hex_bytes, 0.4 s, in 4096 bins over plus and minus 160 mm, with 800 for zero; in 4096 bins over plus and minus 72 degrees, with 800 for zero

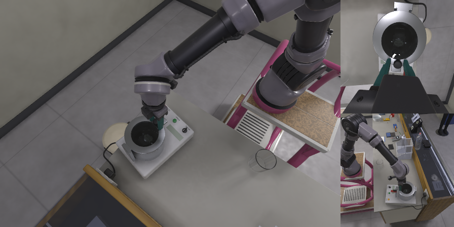R -34 634 300, 0 100 0, -68 0 73, 36. Camera 823, 2 88 47, 100 -3 0

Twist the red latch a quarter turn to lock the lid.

7FA7FC7BD8008008008DE
